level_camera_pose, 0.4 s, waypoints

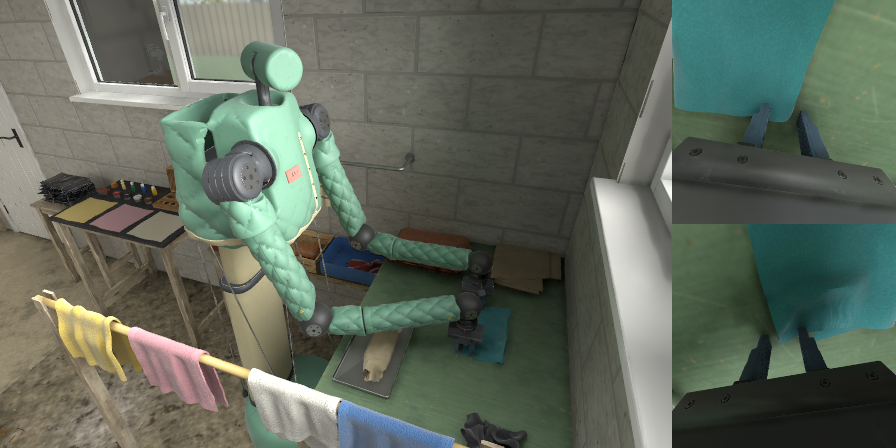R 381 1161 982, 4 100 -2, 92 -4 -38, 35. L 487 1160 1205, 4 100 -2, -92 5 38, 36. Base. Camera 1974, -3 53 85, 100 6 0
R595790496504600498592496462035 L622790551504600498408505538036 B500500500

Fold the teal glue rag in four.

R595790496504600498592495462032 L622790551504600498408505539033
